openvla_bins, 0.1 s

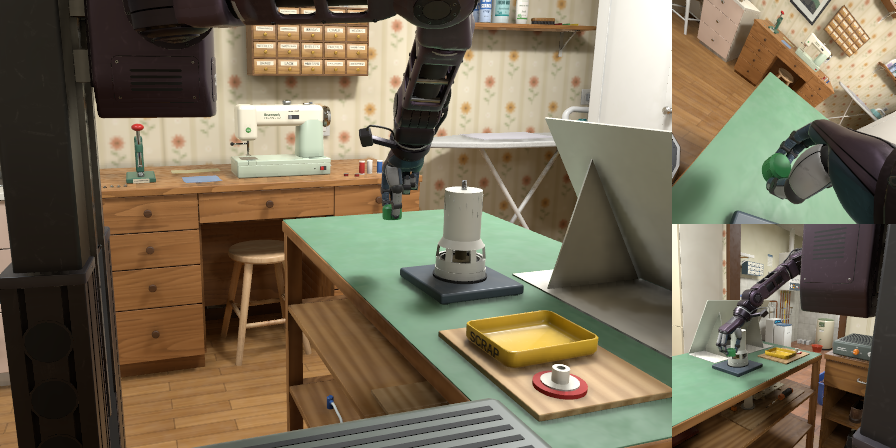R 97 -25 1076, -1 97 23, -11 -23 97, 23, tips 13 21 104, 19 58 105, 5 56 104, -9 36 47, -18 35 43. Base. Camera 334, 0 -97 -23

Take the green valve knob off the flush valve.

124 143 134 128 134 129 26 128 128 128 128 128 128 128 128 128 128 128 128 128 128 128 128 128 128
